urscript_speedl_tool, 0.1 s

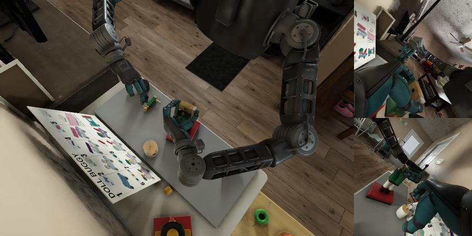R -137 625 429, 12 92 -37, 63 -36 -69, 74, tips 15 2 124, 24 91 126, 6 91 126, -10 40 66. L 35 595 360, 41 22 88, 91 -1 -42, 65, tips 14 -5 124, 24 -83 125, 7 -86 125, -10 -43 56. Base. Camera 817, 1 88 48, 100 -2 0

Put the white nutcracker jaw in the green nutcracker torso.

speedl(in_tool([0.000, 0.000, 0.000, 0.00, 0.00, 0.00]), a=5) # right
rq_move(57) # right
set_thumb([0.000, 0.000, 0.000]) # right
set_index([0.000, 0.000, 0.000]) # right
set_middle([0.000, 0.000, 0.000]) # right
set_ring([0.000, 0.000, 0.000]) # right
speedl(in_tool([-0.022, -0.001, 0.000, 0.00, 0.00, 0.00]), a=5) # left
rq_move(122) # left
set_thumb([0.000, 0.000, 0.000]) # left
set_index([0.000, 0.000, 0.000]) # left
set_middle([0.000, 0.000, 0.000]) # left
set_ring([0.000, 0.000, 0.000]) # left
set_base([0.000, 0.000, 0.00])
